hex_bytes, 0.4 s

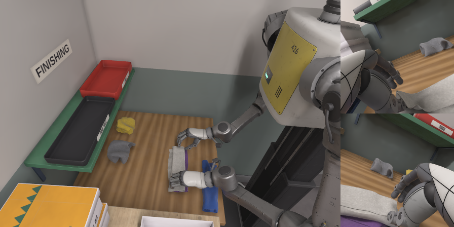R 105 829 670, -51 86 -11, -85 -47 24, 26, tips 15 29 134, 25 72 135, 7 72 135, -11 72 131. L 66 831 462, -48 86 18, 88 47 10, 28, tips 15 -28 134, 25 -73 135, 6 -73 135, -11 -73 131. Base. Camera 885, 3 66 75, 100 -4 0

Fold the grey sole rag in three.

76C7C37898137FD802BE780080080080080080080080080080080080071E887736800800800B92800800800800800800800800800800800800800800800
